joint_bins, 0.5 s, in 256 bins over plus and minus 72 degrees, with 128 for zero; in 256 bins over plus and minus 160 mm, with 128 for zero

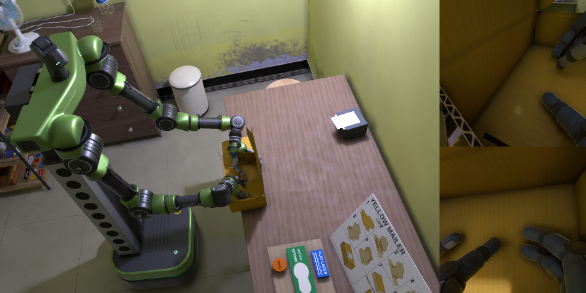R joints 3 9 91 57 -85 73, 606 -121 785, 43 26 -86, 16 -96 -21, 24, tips 0 -22 146, 12 21 147, -12 16 143. L joints -1 25 52 68 -97 -6, 643 0 779, 46 -80 -37, -88 -47 -9, 75, tips 0 45 146, 12 -47 147, -12 -46 147. Torso joints 559. Base. Camera 705 -1131 2339, -10 63 -77, 99 -4 -16

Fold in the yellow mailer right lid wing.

128 128 127 128 128 128 61 128 128 128 128 128 128 128 134 131 129 124 141 129 127 140 231 128 143 125 128 116 128 128 117 128 128 128 128 128
